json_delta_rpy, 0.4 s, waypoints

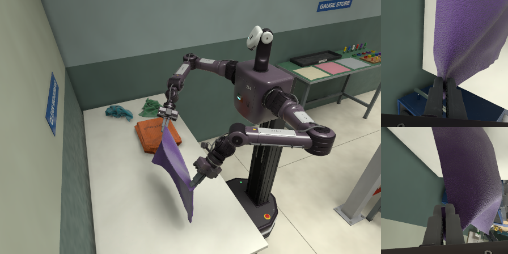R 591 -62 1147, 50 66 -56, -86 39 -33, 3. L 590 342 1146, 67 0 -74, -74 0 -67, 4. Base. Camera 831 936 1921, -30 -74 -60, -92 39 -3

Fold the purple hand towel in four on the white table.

{"right": {"position": {"x": 0.0, "y": -0.1, "z": 0.2}, "rotation": {"roll": 0.1, "pitch": -0.1, "yaw": -0.1}, "grip": 0.01}, "left": {"position": {"x": 0.0, "y": 0.2, "z": 0.1}, "rotation": {"roll": -0.1, "pitch": -0.2, "yaw": 0.1}, "grip": 0.02}, "base": {"forward": 0.0, "left": -0.1, "turn_left": 0.0}}
